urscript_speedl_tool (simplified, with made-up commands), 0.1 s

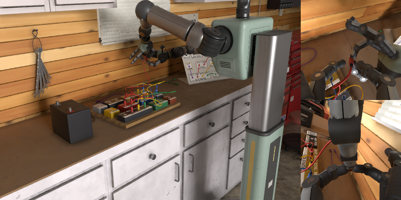R -38 419 1973, -95 17 -25, -30 -56 77, 5, tips 0 -13 129, 23 78 145, 0 10 129, -23 89 140. L -35 394 1956, 0 81 59, 95 -19 25, 22, tips 0 22 144, 23 -102 129, 0 -19 147, -23 -103 129. Base. Camera 658, -1 33 94, 100 2 0

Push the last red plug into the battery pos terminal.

right: speedl(in_tool([0.000, 0.000, 0.000, 0.00, 0.00, 0.00]), a=5)
right: rq_move(255)
right: set_thumb([0.000, 0.000, 0.000])
right: set_index([0.000, 0.000, 0.000])
right: set_middle([0.000, 0.000, 0.000])
right: set_ring([0.000, 0.000, 0.000])
left: speedl(in_tool([0.000, 0.000, 0.000, 0.00, 0.00, 0.00]), a=5)
left: rq_move(225)
left: set_thumb([0.000, 0.040, 0.030])
left: set_index([0.000, -0.040, -0.020])
left: set_middle([0.000, -0.090, 0.039])
left: set_ring([0.000, -0.030, -0.040])
set_base([0.000, 0.000, 0.00])
